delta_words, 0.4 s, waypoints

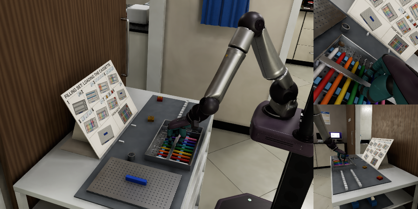R 114 748 1024, -2 100 1, -94 -2 34, 3, tips 15 34 124, 16 59 126, 7 45 62, -10 42 56, -22 42 51. Base. Camera 1646, 2 48 88, 100 -5 0

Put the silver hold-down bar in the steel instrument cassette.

R right 0 open 18t500486500i499515499m500499504r501498503l500498503 B500500500
